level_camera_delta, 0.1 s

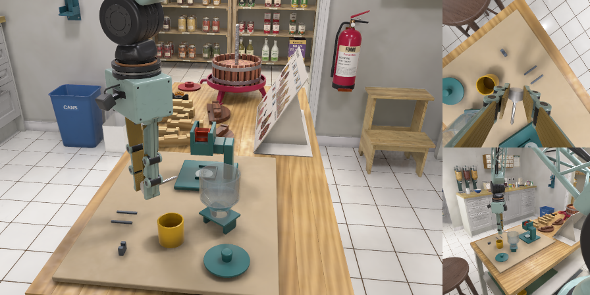R -157 450 726, -1 100 -1, -63 0 78, 31. Camera 569, 0 45 89, 100 -1 0

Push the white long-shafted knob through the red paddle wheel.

R505494543501518499494
